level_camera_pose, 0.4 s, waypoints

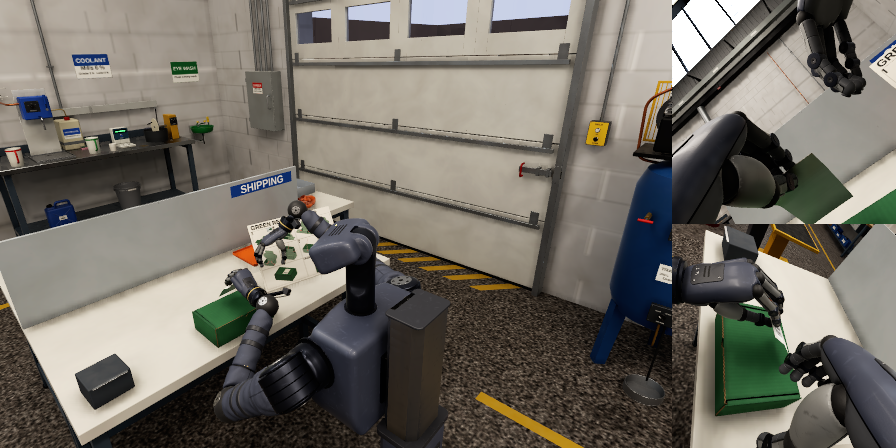R -258 717 1364, -2 99 -10, -97 -4 -24, 65, tips 15 7 124, 21 87 125, 4 87 125, -13 87 121, -28 89 109. L -378 752 1284, -61 50 62, 30 86 -40, 0, tips 15 -43 124, 21 -54 125, 3 -52 125, -12 -49 120, -28 -51 109. Base. Camera 1739, -1 38 92, 100 2 0
R435679591498599490403496476065t500500500i500500500m500500500r500500500l500500500 L405688571439550562530586460000t500500500i500500500m500500500r500500500l500500500 B500500500

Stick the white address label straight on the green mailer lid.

R427684599505599489405501468065 L406690573441550563528586458000t499487495i499509497m501506497
